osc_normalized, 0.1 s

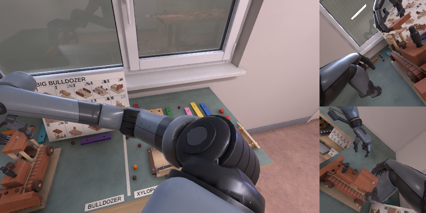R 691 -73 199, 0 -2 -100, 71 71 -1, 54, tips 16 12 124, 27 83 125, 6 83 124, -13 42 57. L 742 123 126, 24 -23 -94, -68 65 -34, 35, tips 17 -11 123, 27 -81 125, 6 -44 75, -13 -41 67. Base. Head -58 42. Camera 95 -71 637, 39 -63 -67, -85 -53 0

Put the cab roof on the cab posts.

[0.052, 0.019, -0.015, -0.004, 0.000, 0.003, 0.18, 0.000, 0.000, 0.000, 0.000, 0.000, 0.000, 0.000, 0.000, 0.000, 0.000, 0.000, 0.000, 0.000, 0.000, 0.000, 0.000, 0.000, 0.000, 0.27, 0.000, 0.000, 0.000, 0.000, 0.000, 0.000, 0.000, 0.000, 0.000, 0.000, 0.000, 0.000, 0.000, 0.000, 0.000, 0.000, 0.000]
